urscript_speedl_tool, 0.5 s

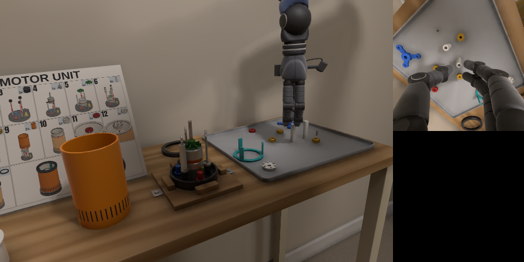R 263 226 728, 1 100 0, -25 0 -97, 19, tips 0 -21 177, 15 20 178, -15 20 178. Base. Camera 307, -2 32 95, 100 7 0

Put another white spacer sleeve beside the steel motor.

speedl(in_tool([0.001, 0.001, 0.026, 0.00, 0.00, 0.00]), a=5)
rq_move(223)
set_thumb([0.000, 0.000, 0.000])
set_index([0.000, 0.000, 0.000])
set_middle([0.000, 0.000, 0.000])
set_base([0.000, 0.000, 0.000])
